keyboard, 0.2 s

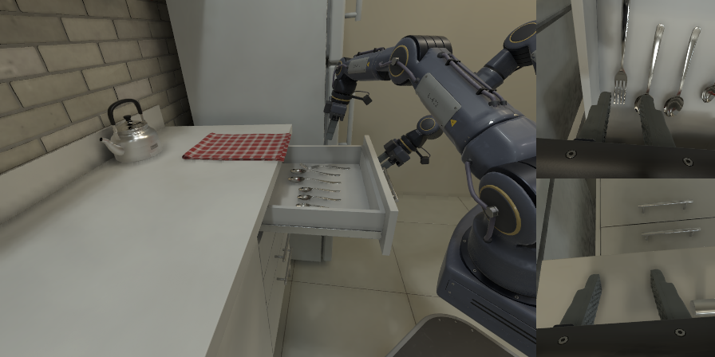R 360 469 863, -70 70 14, -20 0 -98, 51. L 198 334 900, -24 97 5, -21 0 -98, 30. Camera 477, -4 48 87, 100 8 0

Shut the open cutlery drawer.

R> a38 f1 w8 j1 L> a6 r38 s4 j1
